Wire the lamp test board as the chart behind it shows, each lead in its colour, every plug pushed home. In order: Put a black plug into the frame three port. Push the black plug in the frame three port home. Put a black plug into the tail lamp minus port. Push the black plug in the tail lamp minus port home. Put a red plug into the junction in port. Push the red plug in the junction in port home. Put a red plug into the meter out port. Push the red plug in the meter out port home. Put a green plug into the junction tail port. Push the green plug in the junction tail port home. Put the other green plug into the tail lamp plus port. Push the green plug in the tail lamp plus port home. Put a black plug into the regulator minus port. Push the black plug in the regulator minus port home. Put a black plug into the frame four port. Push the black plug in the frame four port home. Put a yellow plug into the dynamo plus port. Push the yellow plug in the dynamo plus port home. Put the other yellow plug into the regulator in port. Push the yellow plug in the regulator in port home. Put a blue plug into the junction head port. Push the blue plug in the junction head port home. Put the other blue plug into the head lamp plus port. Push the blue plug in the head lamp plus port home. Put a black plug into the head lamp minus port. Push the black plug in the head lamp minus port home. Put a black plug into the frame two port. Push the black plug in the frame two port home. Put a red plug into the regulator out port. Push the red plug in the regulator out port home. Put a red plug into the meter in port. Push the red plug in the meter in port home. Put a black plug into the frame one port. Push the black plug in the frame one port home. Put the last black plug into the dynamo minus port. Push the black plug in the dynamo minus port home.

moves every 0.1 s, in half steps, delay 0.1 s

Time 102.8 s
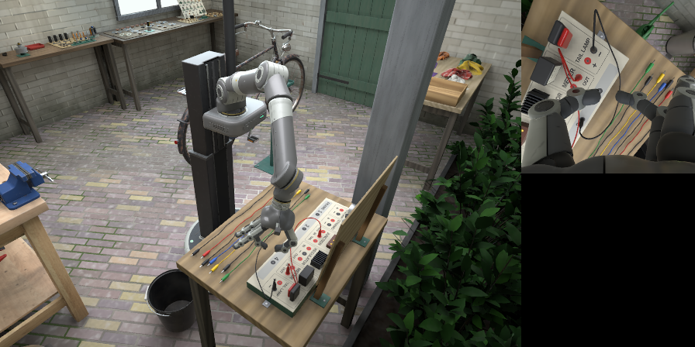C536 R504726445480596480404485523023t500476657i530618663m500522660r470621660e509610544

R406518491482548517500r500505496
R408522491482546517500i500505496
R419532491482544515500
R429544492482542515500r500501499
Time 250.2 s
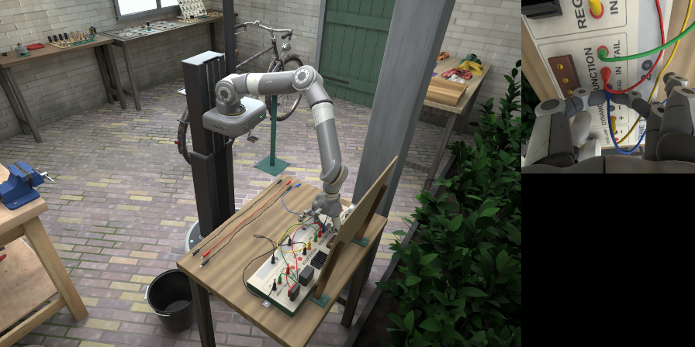C536 R564748494499600501432499573006t500485656i530598675m500514659r470597675e544624573

Ri500498501
R497524501t500514492i500498501m500475485
R497520501t500505498i500499500m500490496r500501500
R500516500t500499500i500501500m500500501r500501499
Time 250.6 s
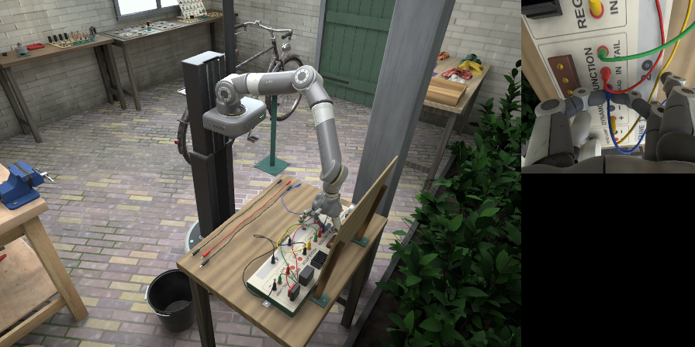C536 R564748494499600501432499573006t500485656i530596676m500514659r470595676e544624573

R500508500500500500500t500498500m500501500
R496496499t500496501m500503501
R487474489t500495501m500503500
R478452478
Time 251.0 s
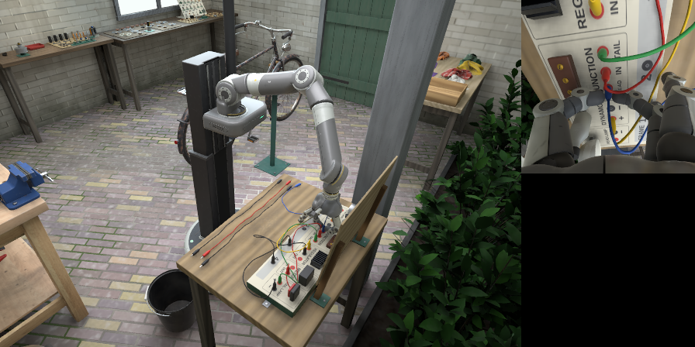C536 R563746493499600501432499573012t500482656i530598676m500517660r470595676e544622573

R479430481503502499500i500509495m500503500r500510495
R487418496505502497500t500498501i500518489r500516491
R489418534510502495500i500519487r500517490
R486430575514502490500t500498501i500517488m500502500r500515490
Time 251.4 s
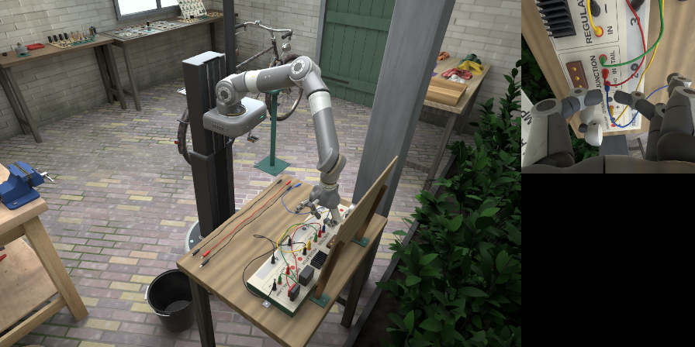C536 R560731491501600503432498574017t500479657i530609669m500519660r470606670e541615573

R480464607517504487500t500498501i500511491r500512492
R476496625519504487500i500507494r500509493
R478514632521504488500i500503497r500507494
R478514632521504488500i500503497
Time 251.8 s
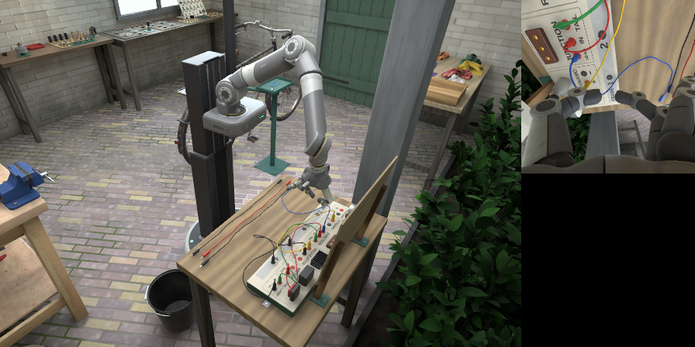C536 R555725519512598517435496575020t500477658i530620661m500521660r470621660e534595583

R476514633521504486500r500503497
R476514633521504486500r500502499
R476514631519504487500i500503497
R477518629519504487500
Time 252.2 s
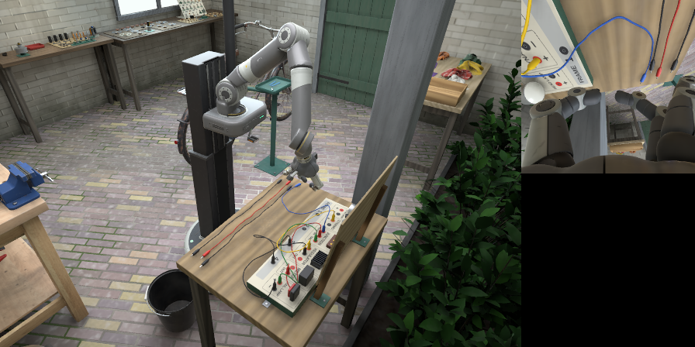C536 R550728548523593529436492577021t500477658i530619662m500521660r470626656e527585588

R478530619519504487500i500503497
R480544601518504489500i500503497
R485560577516504490500i500503497
R490570558513502492500
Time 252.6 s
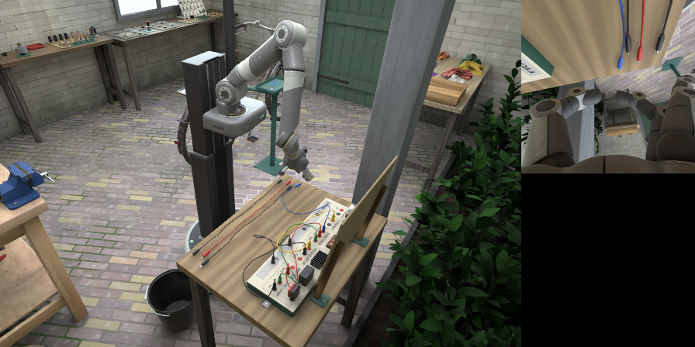C536 R546737571532586539438488578021t500477658i530616664m500521660r470625657e527587584

R491570541511502493500i500505496
R492562531508502494500
R494540519
R498516508503500499500i500505496
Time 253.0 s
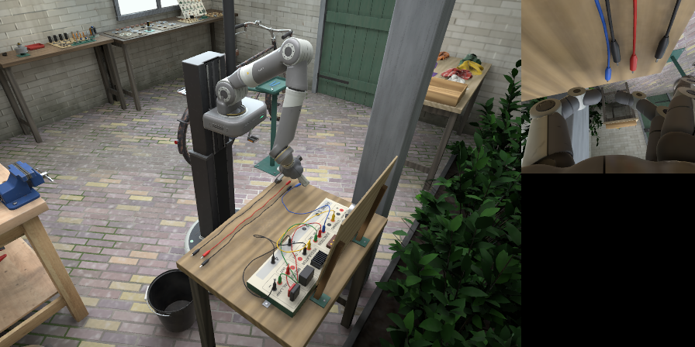C536 R545750578536582544438486578021t500477658i530620661m500521660r470625657e532599575

R499504502i500504496
hold
Ri500504496
hold
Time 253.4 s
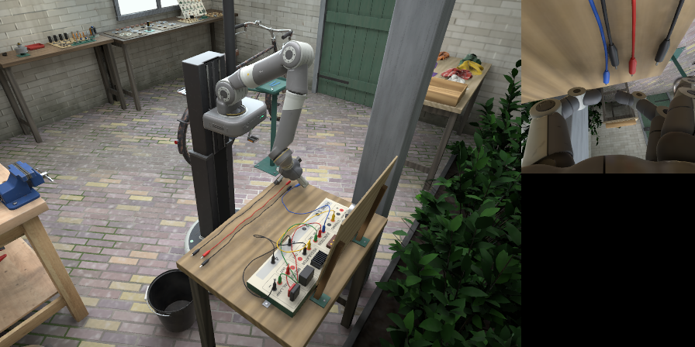C536 R545750579537582544438486577021t500477658i530621661m500521660r470625657e532599575

R500502500
R498520499498500499500
R498536499
R498540499
R498534499
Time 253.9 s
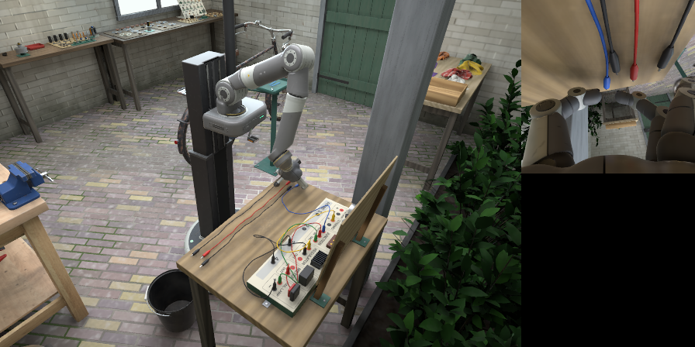C536 R545756579537582544438486577021t500477658i530621660m500521660r470625657e535605572

R498518499
hold
Ri500505496
Rt500503501i500503497m500496500
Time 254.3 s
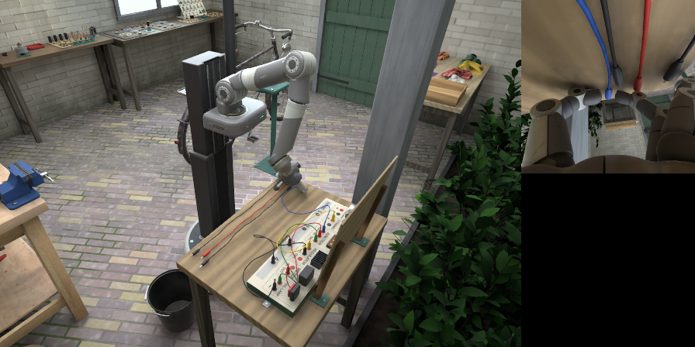C536 R544759578537582544438487578020t500477657i530621660m500521660r470625657e535607571

Rt500504501i500503497m500495500
Ri500501499m500495500
Rt500504500m500495500
R499502502m500495500
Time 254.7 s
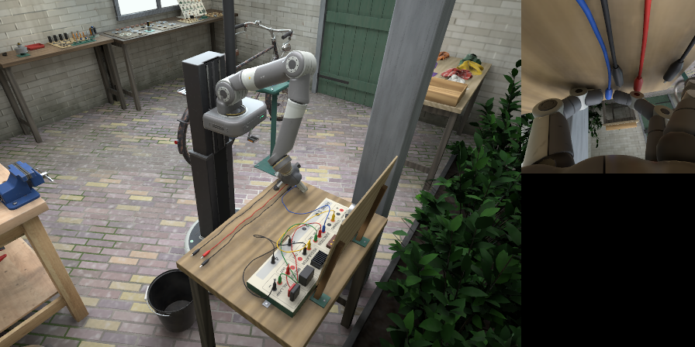C536 R544759578537582543438487578012t500481658i530625657m500517660r470625657e535607571

Rt500503500m500495500
Rt500503500m500495500
Rt500503501m500501500
Rt500501499i500498502m500495497r500499501
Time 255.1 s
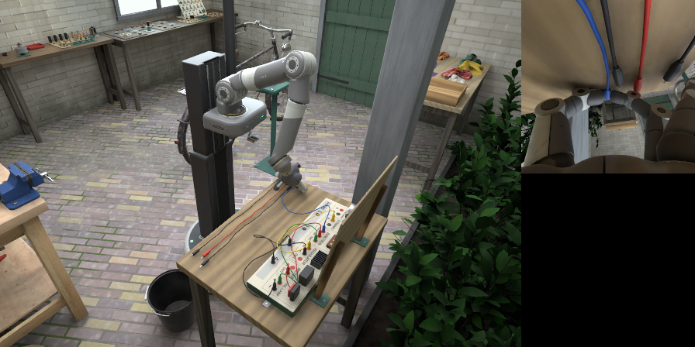C536 R544759578537582543438487578006t500483658i530625657m500513661r470625657e535607571

Ri500495504r500497503
R499500502t500501499m500493497r500496504
R498490499i500496503r500496504
R497480497i500494504m500495498
